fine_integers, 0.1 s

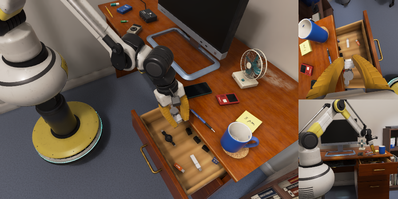R 460 -592 823, 20 -34 -92, -98 0 -21, 27. Camera 181 -854 1424, 30 53 -79, 88 -48 1
45962,-59158,82261,20789,-21457,5888,2679

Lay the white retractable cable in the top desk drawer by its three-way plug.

45895,-59511,81060,20789,-21459,5883,2100
